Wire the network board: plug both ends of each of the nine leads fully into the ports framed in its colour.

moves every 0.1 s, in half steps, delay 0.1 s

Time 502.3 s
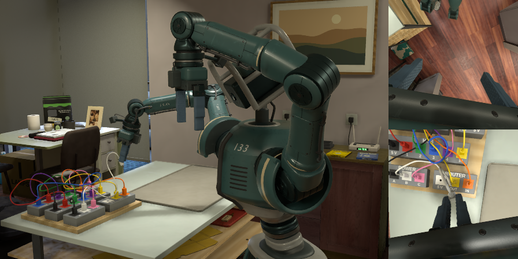C510 R429605699469595509525499597011e521544703 L498541515500600500533500406110e556513476

R457548470509522529500
R468558475509522529500
R476566480509524529500e469524505
R483570486511524527500
R489570493514522525500
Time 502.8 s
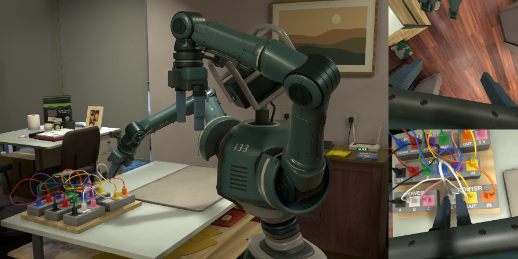C510 R419620692448582526545500589011e513546703 L498541515500600500533500406110e556513476

R494558497512516521500
R496540498509512515500
R498520500503508508500
hold
hold
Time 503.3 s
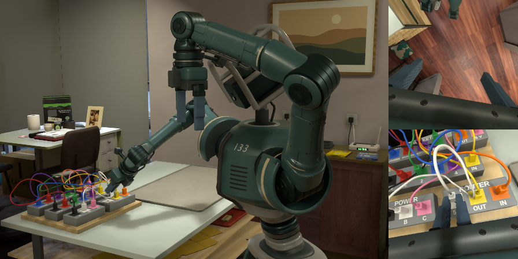C510 R418632691442571539555500583011e506556705 L497541515500600500533500406110e556513476

hold
hold
hold
R498498502
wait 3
R498512500498500498500
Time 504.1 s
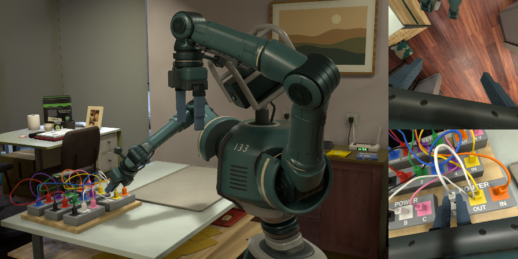C510 R417631692442572539555500583011e506556705 L498541515500600500533500406110e556513476

R498522500499500494500
R498522500
R500518500
R500516500
R500518500498500500500
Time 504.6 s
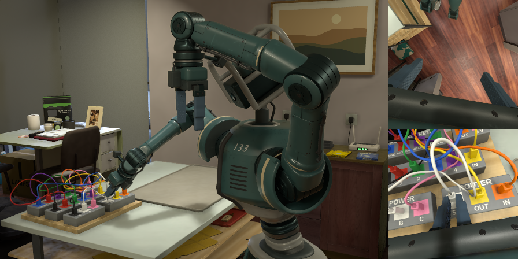C510 R417636692444573538555499583011e504559705 L497541515500600500533500406110e556513476

R500526500496500498500
R500538500497500494500
R500554502495500489500
R500568502
R498568502
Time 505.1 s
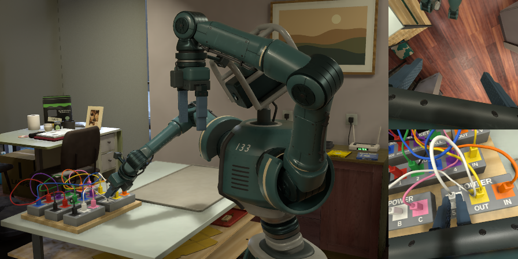C510 R417637692443572539556499583011e503560705 L499541514500600500533500406110e556513475

R494508503500500498500 L491500505
hold
hold
hold
hold
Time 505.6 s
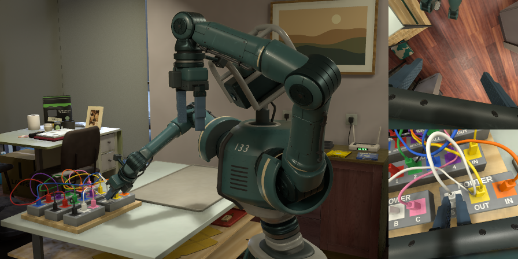C510 R417638692443573539556499583011e503561705 L498541514500600500533500406110e556513475

hold
R496506504
R498504502
hold
R500502502
R498510502498500498500
R498524502
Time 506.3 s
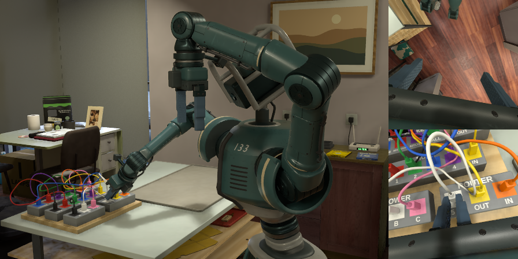C510 R417638692443573539555499583011e503560705 L498541515500600500533500406110e556513475

R498538502496500496500
R498552504495500491500
R498558504493500489500
R494508503500500498500
R494508503498500498500
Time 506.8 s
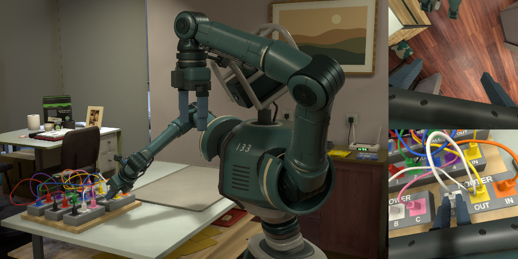C510 R417638692442572539556499583011e503561705 L499541514500600500533500406110e556513475

hold
hold
hold
R494508503
R496506504
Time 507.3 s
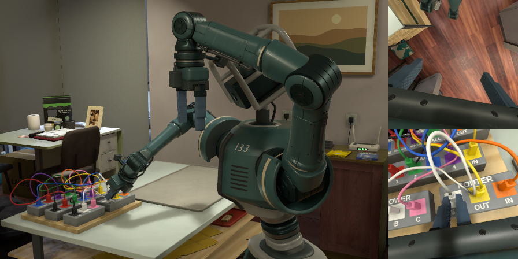C510 R417638692443572539556499583011e503561705 L498541514500600500533500406110e556513475

R498504502
hold
R498502502
hold
hold
R498500502
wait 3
R498500502500500500510
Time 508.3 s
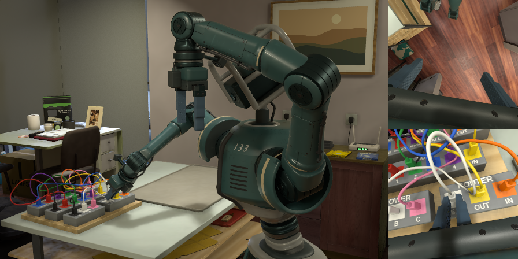C510 R417638692443573539556500583011e503560705 L498541515500600500533500406110e556513475

hold
hold
hold
R502492498
R509470495500498500500
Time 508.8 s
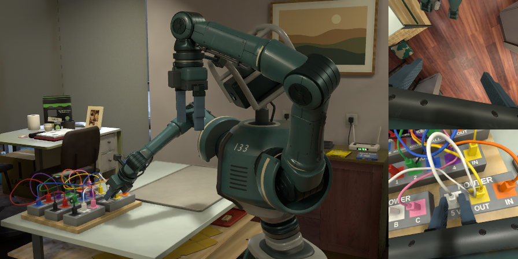C510 R417638692443573539556499583021e503560705 L498541515500600500533500406110e556513475

R517444492500492500500
R521424488500484498500
R521412490498476498540
R517406496498474498540
R512406501498474498540
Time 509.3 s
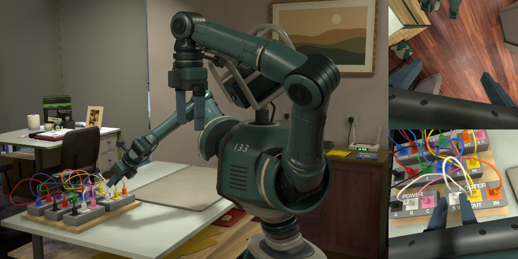C510 R421622690440573532546499589028e513547703 L498541515501600500533500406110e556513475

R507406509498474496540
R499406514498474496540
R492408521498474498540
R487412529498474498540
R481414534498472498537
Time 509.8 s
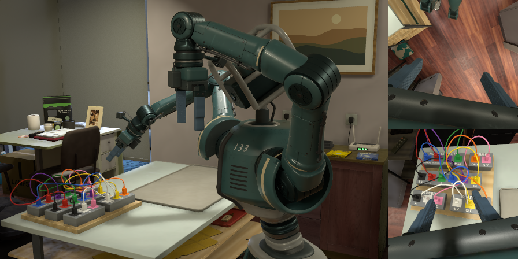C510 R422596693436575516523499597073e528530695 L498541515500600500533500406110e556513475

R478424536498472496500
R477438534500476496500
R477452530500482498500
R482464524500488500500
R488478517502492500500
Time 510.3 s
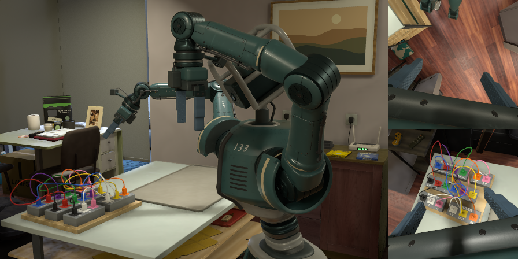C510 R417577702436577500501500600110e527539701 L498541515500600500533500406110e556513475

R495490510
R498498502500498500500
hold
hold
hold
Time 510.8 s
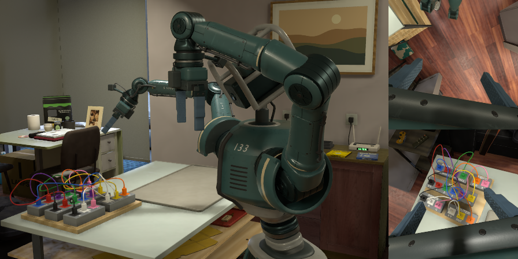C510 R415574704436577498497500600110e525541702 L498541515500600500533500406110e556513475

hold
hold
hold
hold
hold
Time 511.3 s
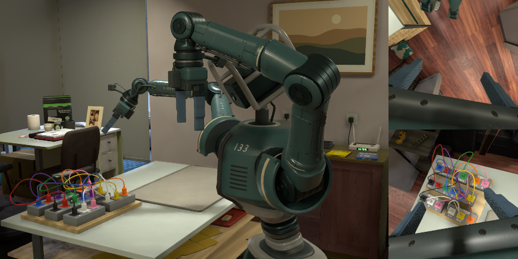C510 R415574704436577498497500600110e525541702 L498541515500600500533500406110e556513475

hold
hold
hold
hold
hold
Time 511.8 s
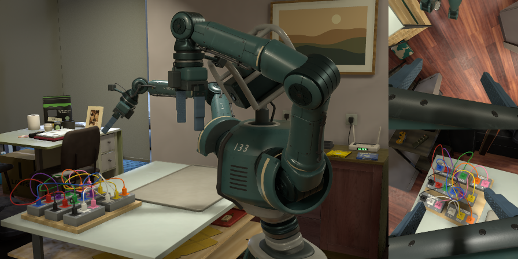C510 R415574704436577498497500600110e525541702 L498541515500600500533500406110e556513475

done
